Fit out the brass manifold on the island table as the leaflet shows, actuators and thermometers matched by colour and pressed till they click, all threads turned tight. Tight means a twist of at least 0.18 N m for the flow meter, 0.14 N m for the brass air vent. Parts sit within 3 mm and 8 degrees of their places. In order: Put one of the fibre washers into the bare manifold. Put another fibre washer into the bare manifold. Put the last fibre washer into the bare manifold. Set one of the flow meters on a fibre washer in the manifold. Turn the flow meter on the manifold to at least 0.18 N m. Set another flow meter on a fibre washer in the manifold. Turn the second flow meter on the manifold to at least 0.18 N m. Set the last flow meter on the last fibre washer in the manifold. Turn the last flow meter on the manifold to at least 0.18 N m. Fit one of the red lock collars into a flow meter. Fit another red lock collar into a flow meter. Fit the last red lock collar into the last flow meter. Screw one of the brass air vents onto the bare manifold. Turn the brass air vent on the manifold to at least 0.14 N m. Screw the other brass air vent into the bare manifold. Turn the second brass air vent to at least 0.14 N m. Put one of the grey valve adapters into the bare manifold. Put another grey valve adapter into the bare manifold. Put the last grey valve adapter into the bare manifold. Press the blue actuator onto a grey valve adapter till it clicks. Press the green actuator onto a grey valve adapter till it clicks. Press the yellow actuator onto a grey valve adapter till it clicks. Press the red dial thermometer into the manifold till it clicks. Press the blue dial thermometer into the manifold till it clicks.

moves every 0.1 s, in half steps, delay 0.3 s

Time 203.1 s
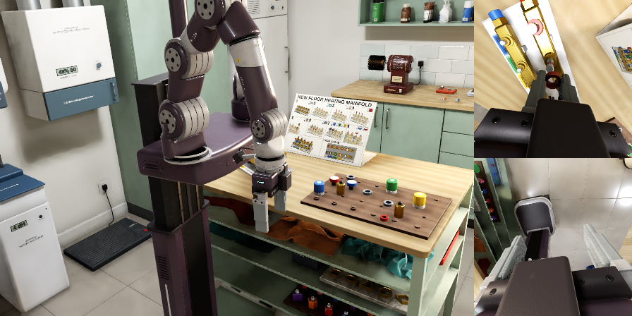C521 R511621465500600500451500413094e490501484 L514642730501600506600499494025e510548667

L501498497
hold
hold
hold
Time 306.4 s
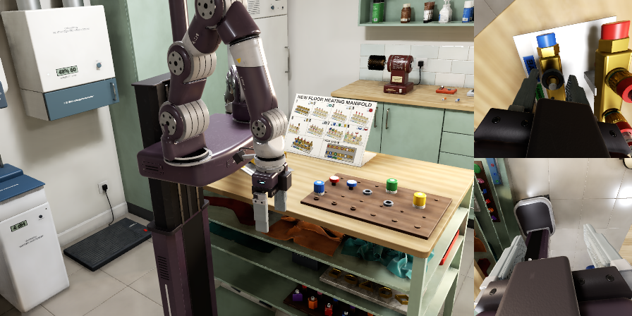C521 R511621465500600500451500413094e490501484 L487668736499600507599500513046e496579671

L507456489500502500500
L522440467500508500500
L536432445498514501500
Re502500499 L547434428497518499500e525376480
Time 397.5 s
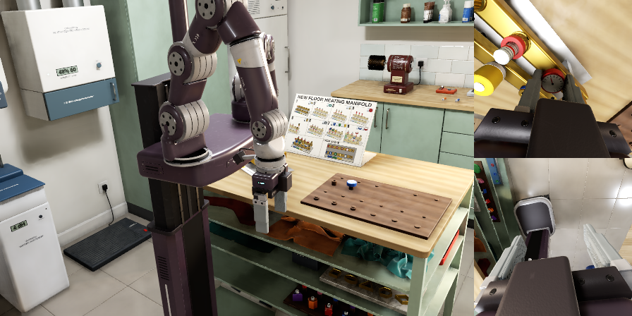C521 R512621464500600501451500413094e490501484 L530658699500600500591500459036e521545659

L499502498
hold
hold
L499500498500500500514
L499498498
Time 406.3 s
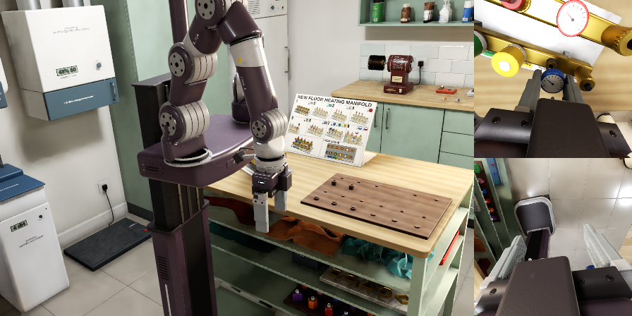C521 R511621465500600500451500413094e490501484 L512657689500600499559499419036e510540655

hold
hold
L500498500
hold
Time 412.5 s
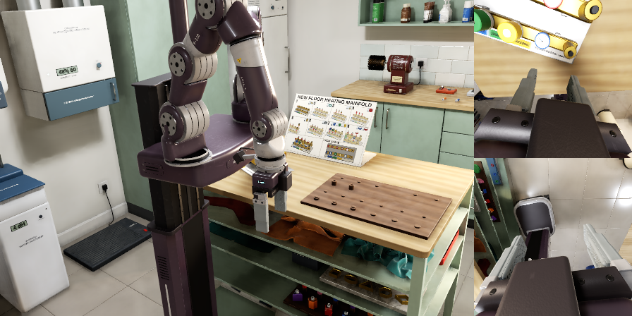C521 R512621465499600500451500413094e490501484 L511632674500600501558501419050e508516635

hold
L500500500
hold
hold
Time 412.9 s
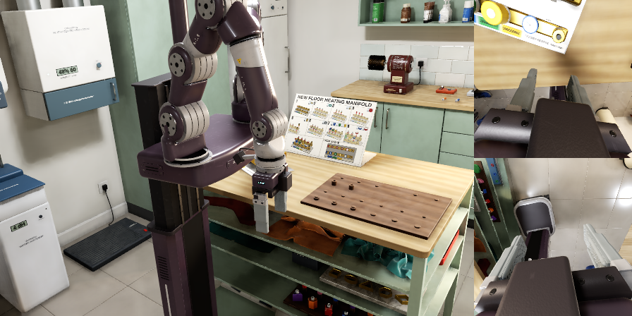C521 R512621465499600500451500413094e490501484 L510630667500600500558500419050e508513631

hold
hold
hold
hold
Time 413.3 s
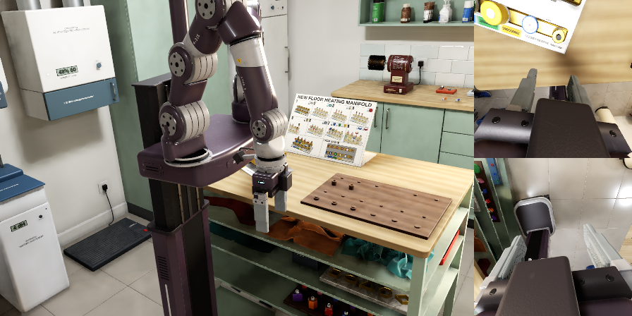C521 R512621465499600500451500413094e490501484 L510630667500600500558500419050e508513631

hold
hold
hold
hold
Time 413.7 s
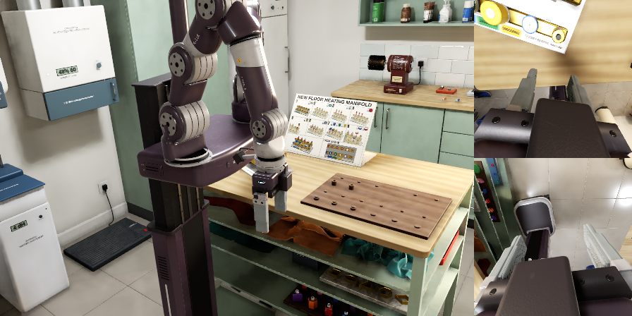C521 R512621465499600500451500413094e490501484 L510630667500600500558500419050e508513631

hold
hold
hold
hold
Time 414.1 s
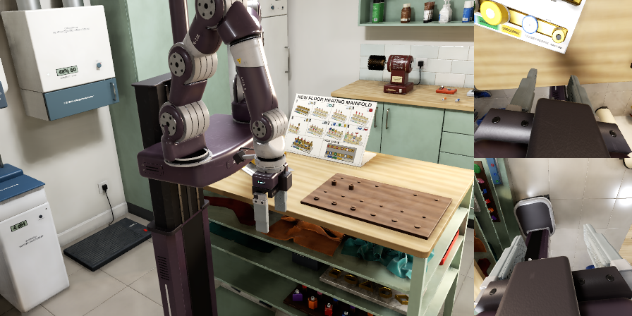C521 R512621465499600500451500413094e490501484 L510630667500600500558500419050e508513631

done
